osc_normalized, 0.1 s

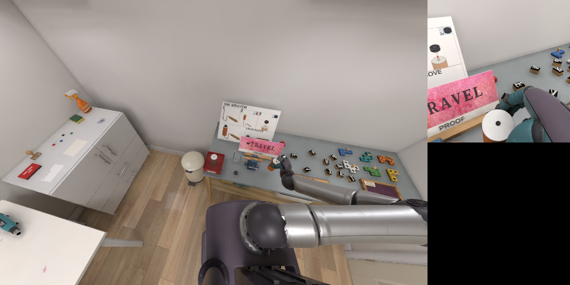R 426 -236 159, 52 30 -80, 52 -86 1, 36, tips 15 20 124, 24 69 125, 6 72 126, -10 41 57, -22 42 51. Camera 13 149 960, 58 -1 -81, -2 -100 0

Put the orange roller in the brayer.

[0.051, 0.114, 0.079, 0.006, 0.003, 0.016, 0.56, 0.000, 0.000, 0.000, 0.000, 0.000, 0.000, 0.000, 0.000, 0.000, 0.000, 0.000, 0.000, 0.000, 0.000, 0.000]
